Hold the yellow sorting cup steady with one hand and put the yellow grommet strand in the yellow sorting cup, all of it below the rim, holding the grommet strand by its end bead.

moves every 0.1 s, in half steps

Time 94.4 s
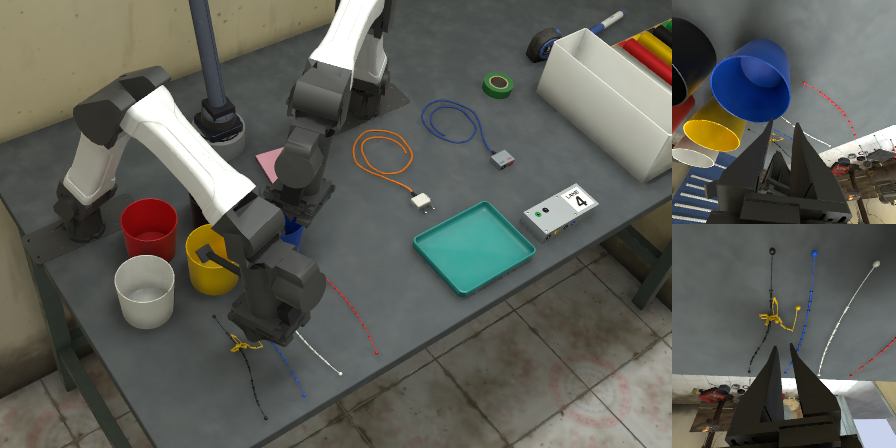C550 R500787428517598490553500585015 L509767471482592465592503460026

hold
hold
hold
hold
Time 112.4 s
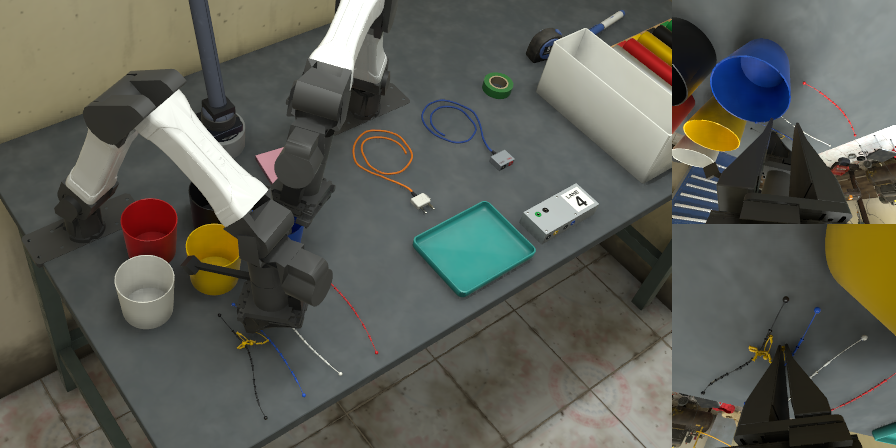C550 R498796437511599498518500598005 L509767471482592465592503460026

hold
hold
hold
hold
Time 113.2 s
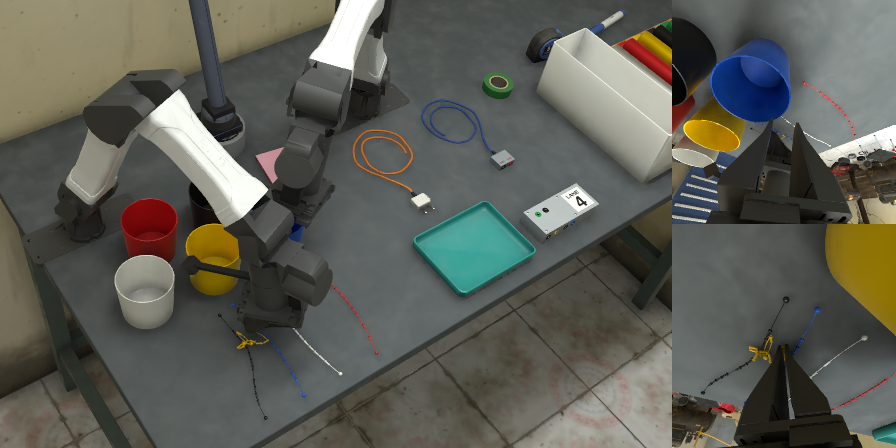C550 R498796437511599498518500598005 L509767471482592465592503460026

hold
hold
hold
hold
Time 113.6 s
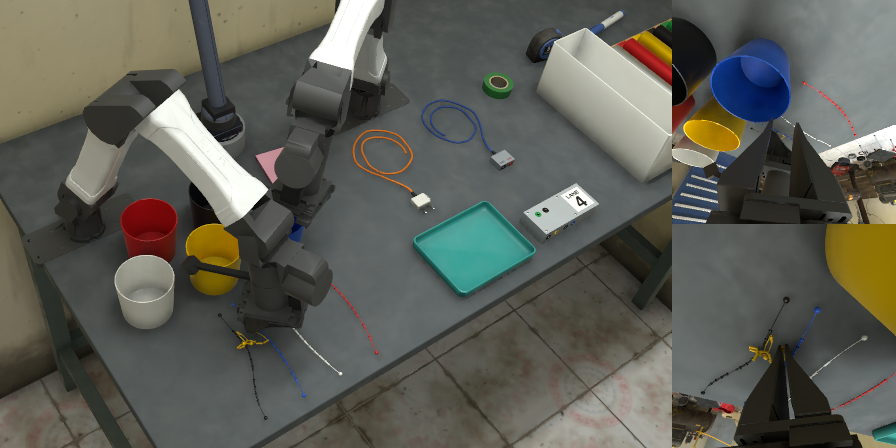C550 R498796437511599498518500598005 L509767471482592465592503460026

hold
hold
hold
hold
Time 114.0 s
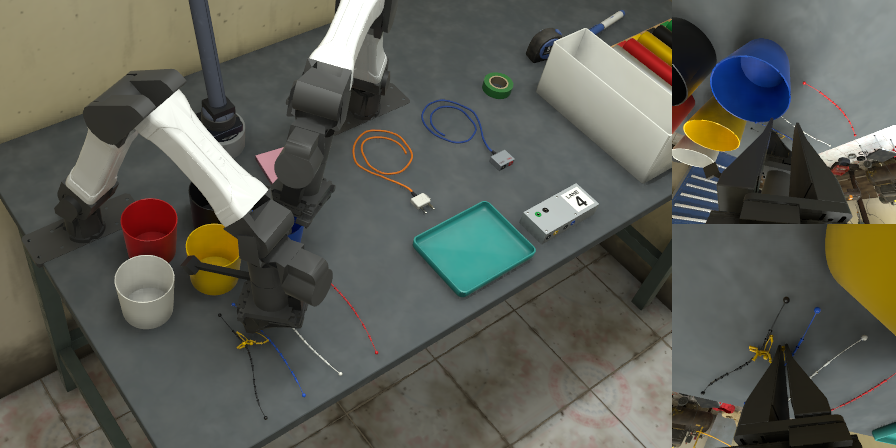C550 R498796437511599498518500598005 L509767471482592465592503460026

hold
hold
hold
hold
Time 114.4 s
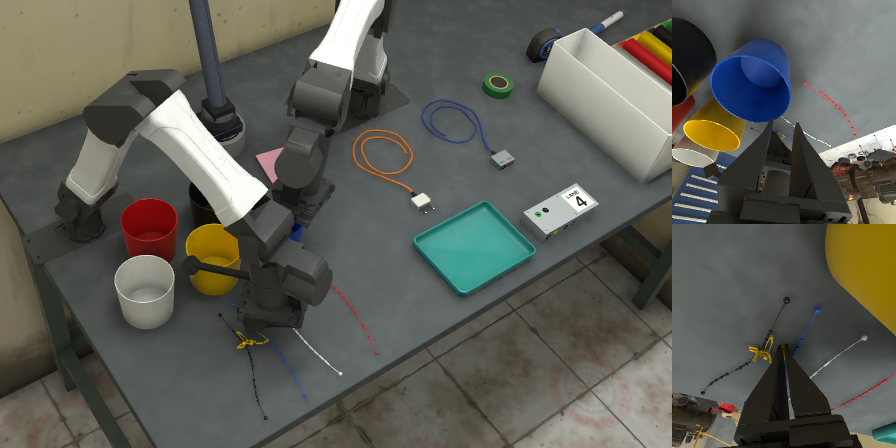C550 R498796437511599498518500598005 L509767471482592465592503460026

hold
hold
hold
hold
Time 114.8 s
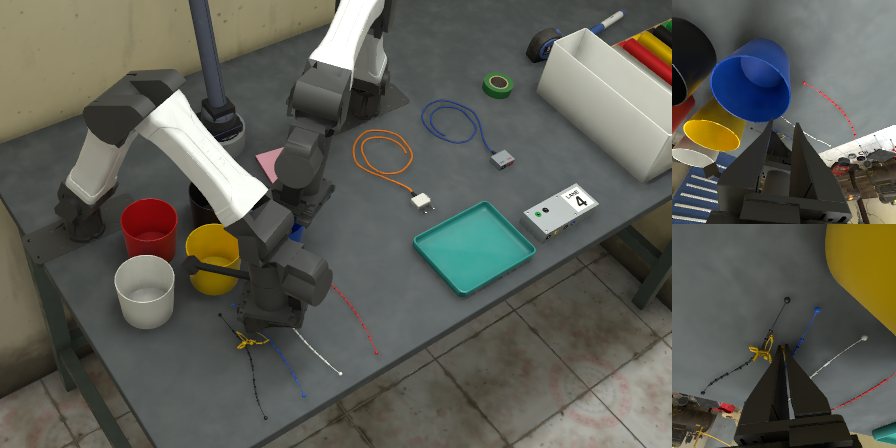C550 R498796437511599498518500598005 L509767471482592465592503460026

hold
hold
hold
hold
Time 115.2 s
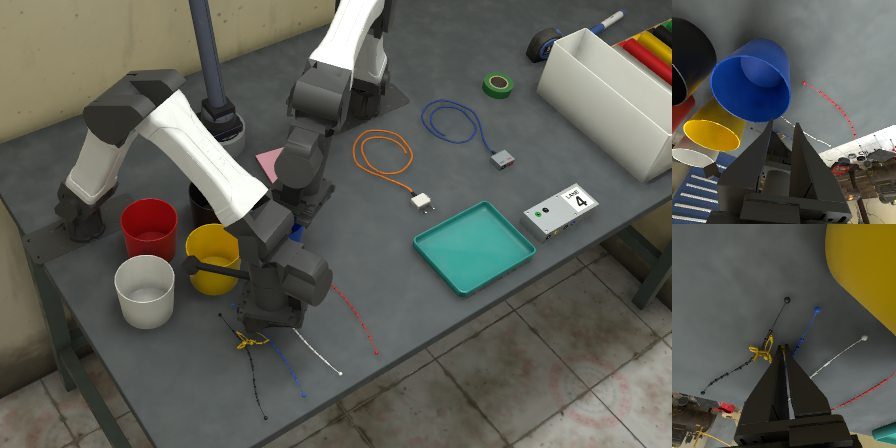C550 R498796437511599498518500598005 L509767471482592465592503460026

hold
hold
hold
hold
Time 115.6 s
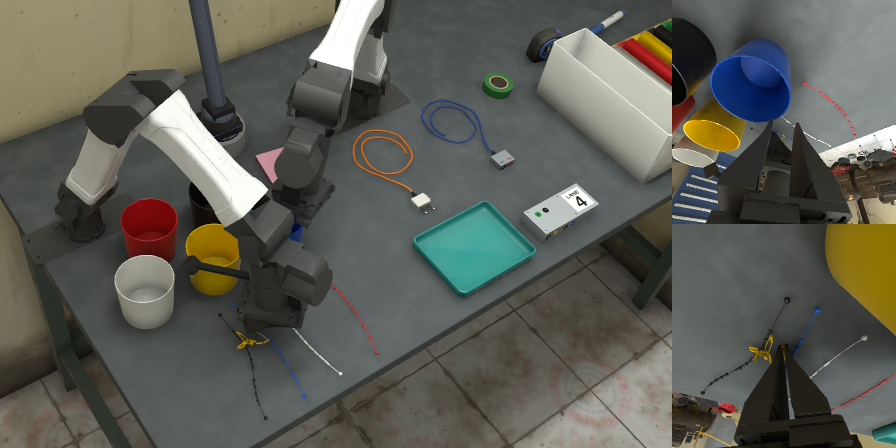C550 R498796437511599498518500598005 L509767471482592465592503460026

hold
hold
hold
hold
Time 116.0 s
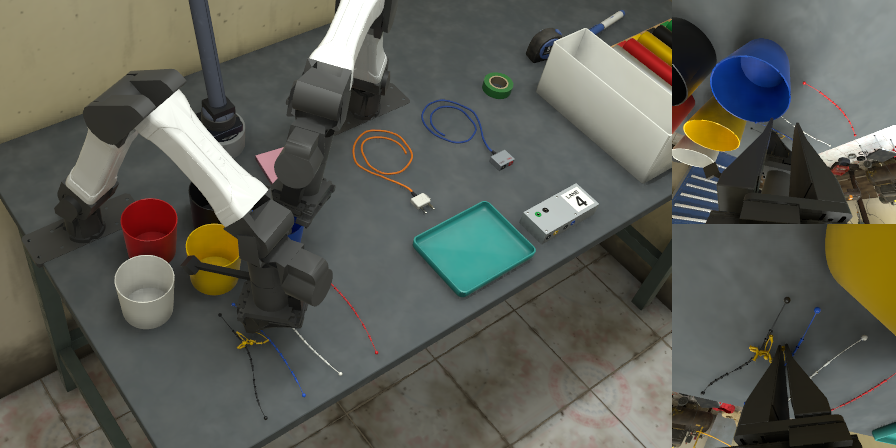C550 R498796437511599498518500598005 L509767471482592465592503460026

hold
hold
hold
hold
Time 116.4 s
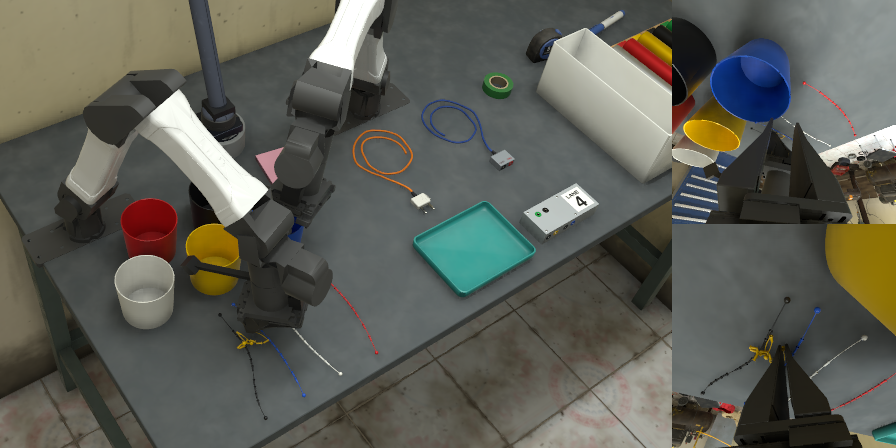C550 R498796437511599498518500598005 L509767471482592465592503460026

hold
hold
hold
hold
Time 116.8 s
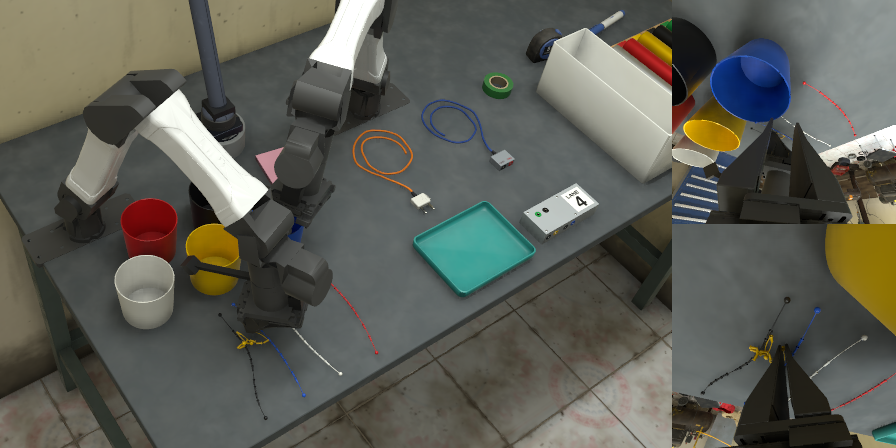C550 R498796437511599498518500598005 L509767471482592465592503460026

hold
hold
hold
hold
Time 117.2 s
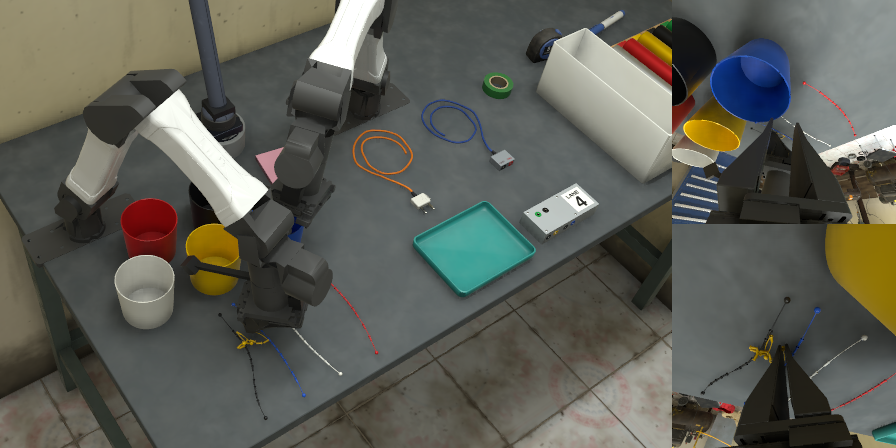C550 R498796437511599498518500598005 L509767471482592465592503460026

hold
hold
hold
hold
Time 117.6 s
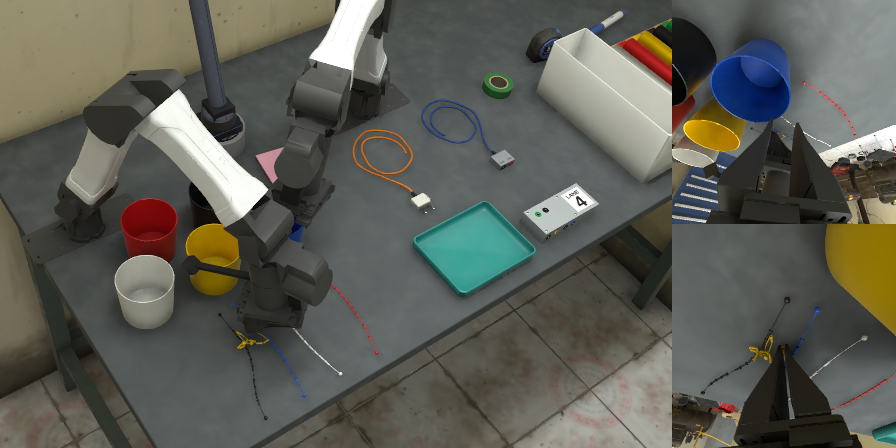C550 R498796437511599498518500598005 L509767471482592465592503460026

hold
hold
hold
hold
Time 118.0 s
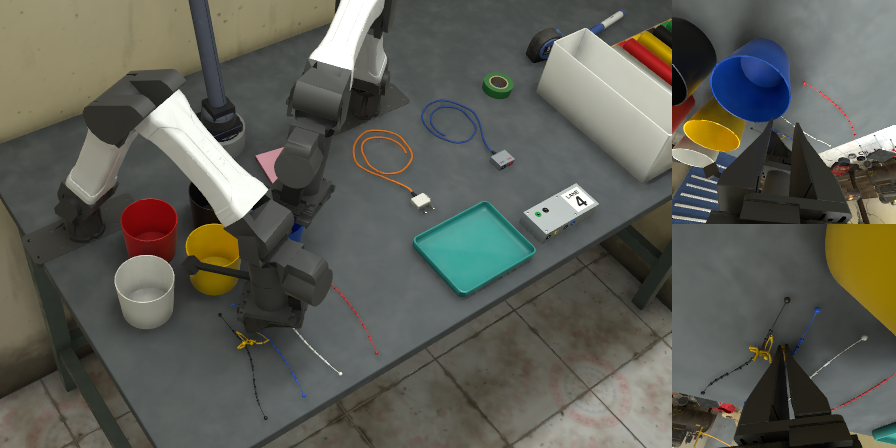C550 R498796437511599498518500598005 L509767471482592465592503460026

hold
hold
hold
hold
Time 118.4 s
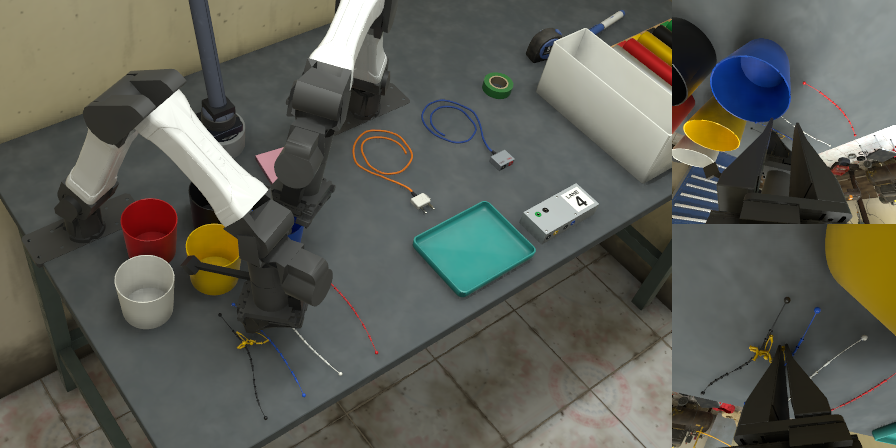C550 R498796437511599498518500598005 L509767471482592465592503460026

hold
hold
hold
hold
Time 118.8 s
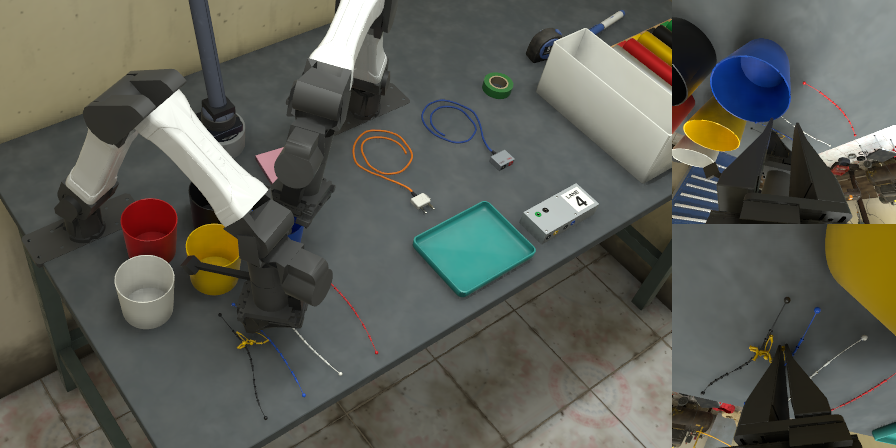C550 R498796437511599498518500598005 L509767471482592465592503460026

hold
hold
hold
hold
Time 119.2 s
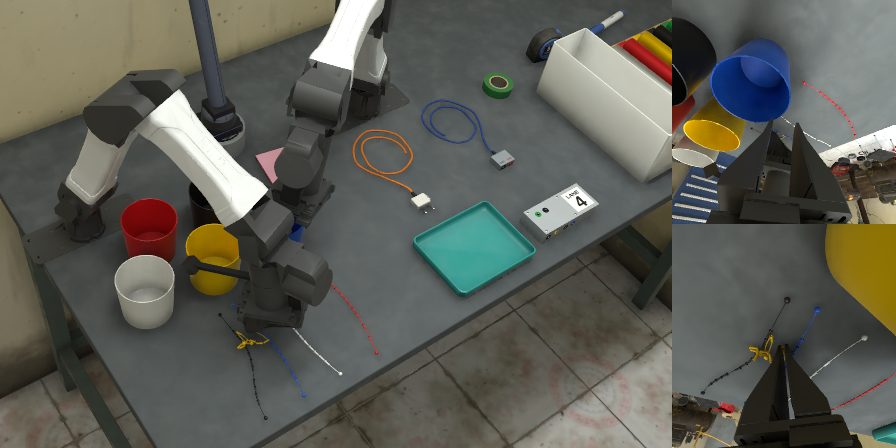C550 R498796437511599498518500598005 L509767471482592465592503460026

hold
hold
hold
hold
